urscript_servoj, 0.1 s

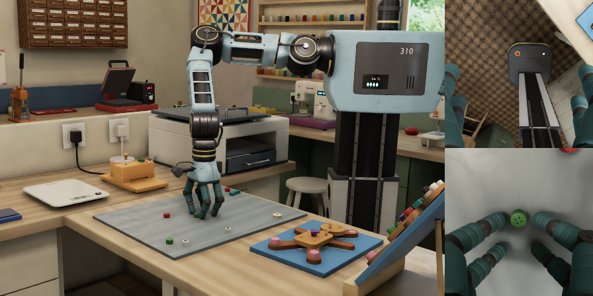R joints 28 99 -66 106 -93 52 -28, 313 -499 23, 0 0 -100, -79 -61 0, 27, tips 18 -21 131, 19 21 131, -19 21 131, -19 -21 131. L joints 110 39 -83 109 -69 103 -16, 396 112 349, 0 0 -100, 0 -100 0, 112, tips 19 66 131, 19 -66 131, -19 -66 131, -19 66 131. Torso joints 803. Base. Camera 1587 -415 455, -98 -3 -21, -3 100 2
servoj([0.4968, 1.7317, -1.1535, 1.8528, -1.6149, 0.9077, -0.4877]) # right
rq_move(194) # right
set_thumb([0.018, -0.021, 0.131]) # right
set_index([0.019, 0.021, 0.131]) # right
set_middle([-0.019, 0.021, 0.131]) # right
set_ring([-0.019, -0.021, 0.131]) # right
servoj([1.9169, 0.6863, -1.4470, 1.9104, -1.1960, 1.7950, -0.2855]) # left
rq_move(0) # left
set_thumb([0.019, 0.066, 0.131]) # left
set_index([0.019, -0.066, 0.131]) # left
set_middle([-0.019, -0.066, 0.131]) # left
set_ring([-0.019, 0.066, 0.131]) # left
set_torso([0.803])
set_base([0.000, 0.000, 0.0000])

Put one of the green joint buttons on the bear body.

servoj([0.4966, 1.7308, -1.1534, 1.8523, -1.6156, 0.9080, -0.4874]) # right
set_thumb([0.018, -0.022, 0.131]) # right
set_middle([-0.019, 0.020, 0.131]) # right
set_ring([-0.019, -0.020, 0.131]) # right
set_base([0.000, 0.000, 0.0001])
